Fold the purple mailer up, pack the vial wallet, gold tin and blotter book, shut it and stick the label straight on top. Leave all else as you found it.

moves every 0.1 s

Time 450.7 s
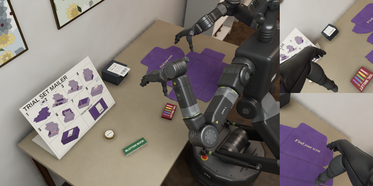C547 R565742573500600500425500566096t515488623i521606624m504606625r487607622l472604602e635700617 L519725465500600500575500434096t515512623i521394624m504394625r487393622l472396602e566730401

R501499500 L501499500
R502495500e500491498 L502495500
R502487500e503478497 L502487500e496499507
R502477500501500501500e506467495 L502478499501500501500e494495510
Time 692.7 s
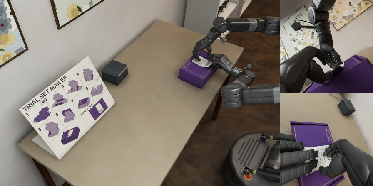C547 R593751555518598503403518483036t515519624i522568625m504572624r487575622l472577609e684705572 L603748543432551553541586469029t516476625i524433625m506433625r490460566l479461559e604718447

Ri500520501 L512484493491500488500
R503515504i500520501m500510503 L505484496490500487500t500499500
Ri499519501m500509503 L502485499490500487500t500500501e493481497
Ri499519500 L501490500494500492500
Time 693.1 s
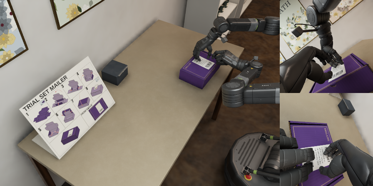C547 R593751555518598503403518483039t515519624i521571625m504575625r487575622l472577609e684705572 L608741540444570545555572458026t515473624i524433625m506433625r490460566l479461559e602712445

Ri499520500 L499497500498500497500
L498501501
hold
Ri500519501
hold
Rm500508504 L498501501
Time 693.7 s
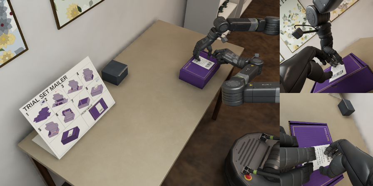C547 R593751556518598503403518483040t515519624i521574625m504575625r487575622l472577609e684705572 L608741540446572544557570457026t515474625i524433625m506433625r490460566l479461559e601711445

L496502502
hold
Rm499508503
hold
hold
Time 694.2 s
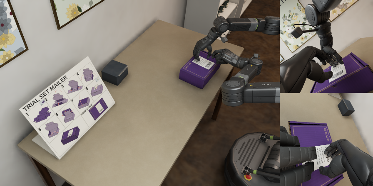C547 R593751556518598503403518483040t515519624i521575625m504574626r487575622l472577609e684705572 L607741540445572544557570457026t515474625i524433625m506433625r490460566l479461559e601711445

L497489488t500503500i500497500m500497500
R502514503 L493478474500501501500t500509500i500491500m500491500
R502501503 L483481462t500514500i500486500m500486500e490483454
R504488501m499508502 L473490454501501501500t500517500i500483500m500483500e493483439
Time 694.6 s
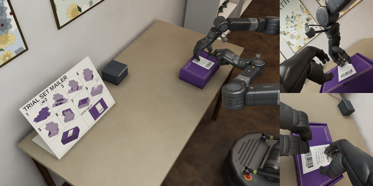C547 R594750556519598503403519483045t515519624i521582626m504577627r487575622l472577609e684705572 L604735530445571544556570456042t515481625i524424625m506424626r490460566l479461559e599707434

R514487491i500510499 L468495450502501502500t500518500i500483500m500483500e499485430
R526493481500499499500i500491500m500497498 L470496448501502502500t500518500i500485500m500483500e507485427
R524507485i500484500m501493498 L472494448501502502500t500516499i500484499m500483499e514484425
R511516495i500485500m501493498 L472494450501501502500t500514498i500487499m500486500e521486431
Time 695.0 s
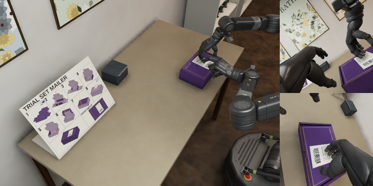C547 R601749551520598504404521483046t515519624i521583626m504579626r487575622l472577609e689706577 L591733508444569547553573456087t515504625i524403626m506402626r490460566l479461559e602700402

R502516500 L473497456501501502500e524488440
R500509501 L477498464i500497499
R502500502i500499500 L487499480
R505490501 L496499494
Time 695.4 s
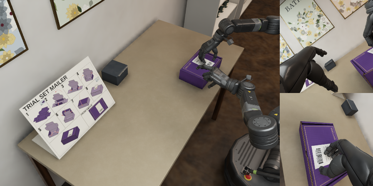C547 R601751550520598503404520483040t515519624i521574625m504574625r487575622l472577609e689707577 L582732492444567548551574457096t515512623i524397625m506394626r490460566l479461559e611696383

R511488496 Li500497499
R516492490 L501498500500500501500
R513505491 L502499499
R506515496
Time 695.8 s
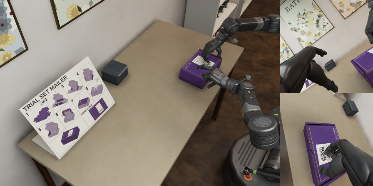C547 R606749548520598504404521483040t516519624i521574626m504574625r487575622l472577609e691707579 L581731492443567548551574456096t515512623i524396625m506394626r490460566l479461559e611696382

R501515499
Ri500501500
R502498501
R504488500i501504501e499490502
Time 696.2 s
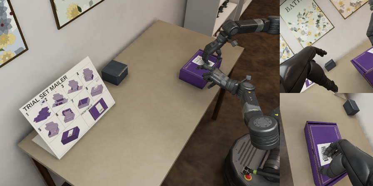C547 R606751548520598503404521483039t516519624i521573625m504574625r487575622l472577609e692708579 L581732492443567548551574456096t515512623i524396625m506394626r490460566l479461559e611696382

R509487495m499502500
R514493491i500501500m499500500
R511506493i500499500
R504514498m500499500
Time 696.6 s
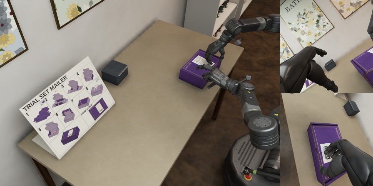C547 R609749545521598504404521483040t516519624i521575626m503575625r487575622l472577609e693707581 L581732492443567548551574457096t515512623i524396625m506394626r490460566l479461559e611696382

R501515500
hold
R503497501i500502500
R503486503i500503500m501502500
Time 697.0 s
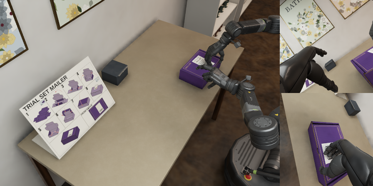C547 R609751545520598503404521483039t516519624i521573625m504573625r487575622l472577609e694708581 L581732492443567548551574457096t515512623i524396625m506394626r490460566l479461559e611696382

R504472512
R508463522500501501500
R515463532500504504500
R521469538500506506500
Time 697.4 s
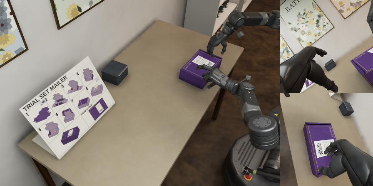C547 R611740552519598503403520484040t516519624i521575625m505575625r487575622l472577609e698703585 L581732492443567548551574457096t515512623i524396625m506394626r490460566l479461559e611696382

R526475542499507509500e541493524 L502499501
R528480541499508511500
R526485536499508510500
R521489529499507507500
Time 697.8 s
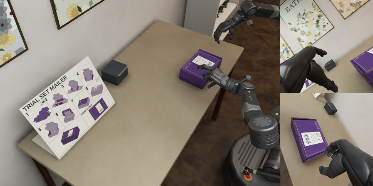C547 R622730571504600500400504497040t516519624i521575625m505575625r487575622l472577609e716702595 L582732492443567548551574456096t515512623i524396625m506394626r490460566l479461559e611696383

R512493517500504504500
R505497505
R501499499500500500500
hold
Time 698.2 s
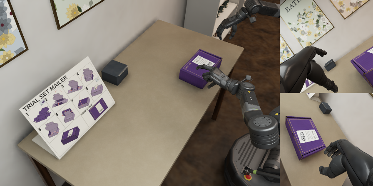C547 R625728575500600500400500500040t516519624i521575625m505575625r487575622l472577609e721702596 L581732492443567548551574456096t515512623i524396625m506394626r490460566l479461559e611696383

hold
hold
L502498500
R502500500 L503497499
L503497499
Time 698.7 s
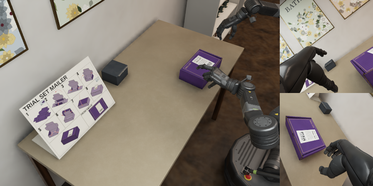C547 R625728575501600500400501500040t516519624i521575625m505575625r487575622l472577609e721702596 L582731492443567548551574456096t515512623i524396625m506394626r490460566l479461559e611696382

hold
hold
R505497501t499496500i500503500m499503500r500504500l500503500
R509496502500501500500t499491500i500509500m499509500r500509500l501506500
R511495502t500486500i500514500m500514500r500513500l500513500
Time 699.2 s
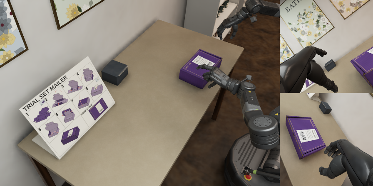C547 R627728576501600500400501501047t515516624i521578625m504578625r487579622l473580609e723702597 L582731492443567548551574456096t515512623i524396625m506394626r490460566l479461559e611696382

R511495502500501500500t500483500i500516500m500517500r500516500l500515498
R511495502500501500500t500482500i500514500m500517500r500518500l500514495
R510496502t500482499i500514500m500517500r500517499l500512494
R509496501500501500500m500512500r500510499l499510495
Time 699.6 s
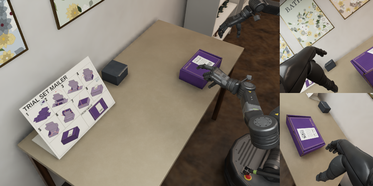C547 R631726577500600500400500502091t515493624i521599625m504600625r487600622l473596606e727701598 L582731492443567548551574456096t515512623i524396625m506394626r490460566l479461559e611696382

R508496501i500505499r500506499
R507496501i500503499r500503500
R507497500
R507497500
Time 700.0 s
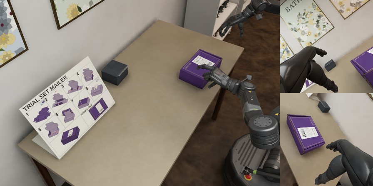C547 R634725577500600500400500503096t515488623i521603625m504606625r487607621l472603603e729701599 L582731492443567548551574456096t515512623i524396625m506394626r490460566l479461559e611696382

R506497501500501500500
hold
hold
hold
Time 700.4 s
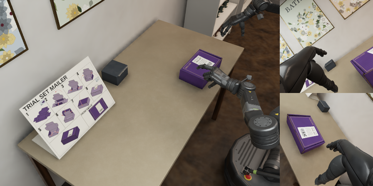C547 R635724577500600500400500504096t515488623i521604625m504606625r487607621l472603603e730700599 L582731492443567548551574456096t515512623i524396625m506394626r490460566l479461559e611696382

hold
hold
hold
hold
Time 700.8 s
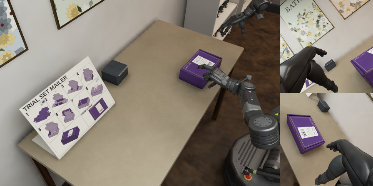C547 R635724577501600500400501504096t515488623i521604625m504606625r487607621l472603603e730700599 L582731492443567548551574456096t515512623i524396625m506394626r490460566l479461559e611696382

hold
hold
hold
hold
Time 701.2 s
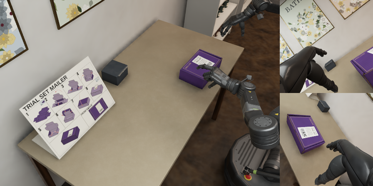C547 R635724577501600500400501504096t515488623i521604625m504606625r487607621l472603603e730700599 L582731492443567548551574456096t515512623i524396625m506394626r490460566l479461559e611696382

done
